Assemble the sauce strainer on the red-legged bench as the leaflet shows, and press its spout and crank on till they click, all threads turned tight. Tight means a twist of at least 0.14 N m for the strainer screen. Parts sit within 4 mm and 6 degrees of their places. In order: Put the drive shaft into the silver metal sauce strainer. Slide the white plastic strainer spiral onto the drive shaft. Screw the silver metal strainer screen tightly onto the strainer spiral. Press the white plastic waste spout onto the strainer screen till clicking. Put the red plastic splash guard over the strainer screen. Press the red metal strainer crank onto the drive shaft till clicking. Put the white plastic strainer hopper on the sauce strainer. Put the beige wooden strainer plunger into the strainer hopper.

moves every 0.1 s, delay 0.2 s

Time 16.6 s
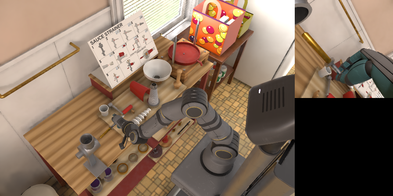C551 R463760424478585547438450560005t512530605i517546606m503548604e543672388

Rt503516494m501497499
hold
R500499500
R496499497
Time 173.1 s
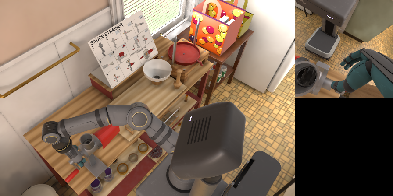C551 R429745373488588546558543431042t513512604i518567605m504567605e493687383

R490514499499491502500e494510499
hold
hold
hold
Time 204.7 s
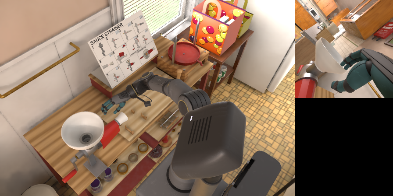C551 R463722415448583480427445460042t512512604i518566605m504567606e540662379

R552522557512518489500
R552522557512518489500
R551523557512519489500
R551523557512519489500
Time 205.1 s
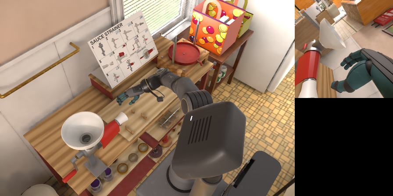C551 R479728433455589498415457469042t512512604i518566605m504567606e542662378

R551523557512519489500e514505513
R551523557511519489500
R551522557512518489500
R551523557511518489500
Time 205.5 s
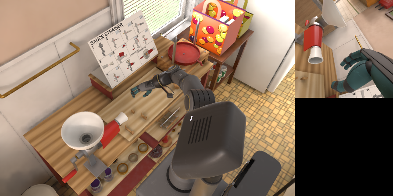C551 R494735450466593516407469482042t512512604i518566605m504567606e545663382

R551523557512519489500
R550523557512519489500
R550523557512519489500
R550523557512519489500
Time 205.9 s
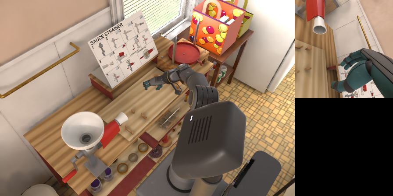C551 R509742467481593532402481497042t512512604i518566605m504567606e549665387

R550523557512519489500e513517524
R550523557512518489500e514520525
R550524558512518489500
R549524558512518490500
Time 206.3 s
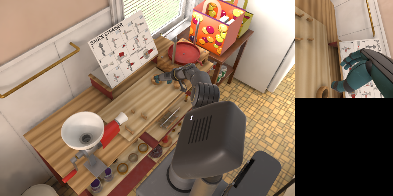C551 R525749485498589545401491514042t512512604i518566605m504567606e552669394

R546525556512518490500
R537527548509514492500
R527527538
R515521525504505497500
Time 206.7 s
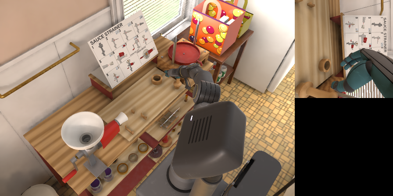C551 R540756502515583553405498531042t512512604i518566605m504567606e556676402

R507513514
hold
hold
R499500501500500500500
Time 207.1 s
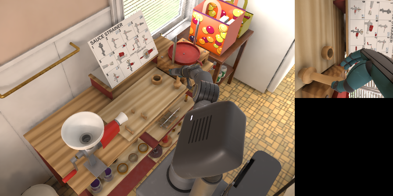C551 R545762510521580556407500536042t512512604i518566605m504567606e558684408

hold
hold
hold
R501505503
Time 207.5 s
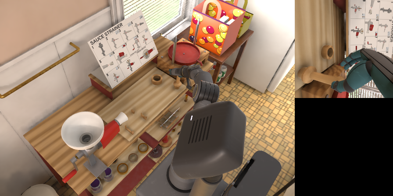C551 R545762510522580556407500536042t512512604i518566605m504567606e558684409

R502511507
R504519513
R506525518
R506526519
R506525518
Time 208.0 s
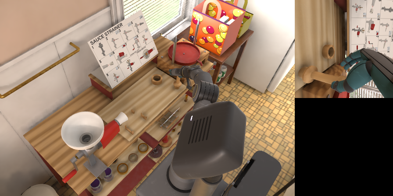C551 R546765511522580556407500536042t512512604i518566605m504567606e558686410

R505521514
R504517511e504520509
R503511507
R502506504
